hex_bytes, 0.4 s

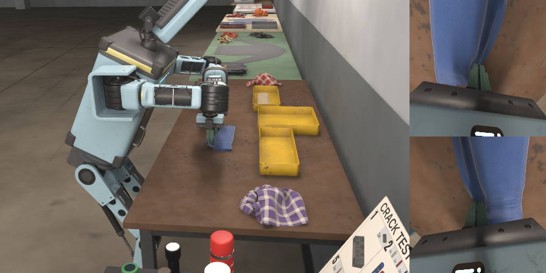R 14 688 1673, 0 100 1, 99 0 -13, 2. L 38 688 1828, 1 100 0, -99 1 14, 2. Base. Camera 701, -1 37 93, 100 1 0

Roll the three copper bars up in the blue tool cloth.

7FF80F7D9800800800FFF80A7F57DA800800800FFF800800800
